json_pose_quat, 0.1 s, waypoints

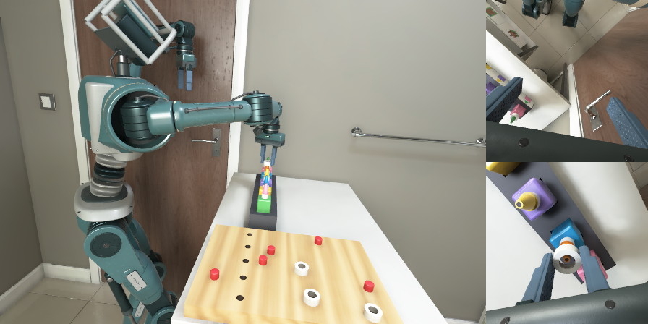R 549 -84 160, 1 0 -100, -55 83 0, 33. L 265 147 427, 0 0 -100, 0 100 0, 110. Base. Camera -46 -980 479, 45 84 -29, 89 -45 7
{"right": {"position": [0.549, -0.084, 0.160], "rotation": [0.003, -0.289, 0.957, 0.000], "gripper": 0.033}, "left": {"position": [0.265, 0.147, 0.427], "rotation": [0.000, 0.000, -1.000, 0.002], "gripper": 0.110}, "base": [0.000, 0.000, 0.000]}

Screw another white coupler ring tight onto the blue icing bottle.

{"right": {"position": [0.549, -0.085, 0.137], "rotation": [0.002, -0.321, 0.947, 0.000], "gripper": 0.025}, "left": {"position": [0.266, 0.147, 0.427], "rotation": [0.000, 0.000, -1.000, 0.000]}}
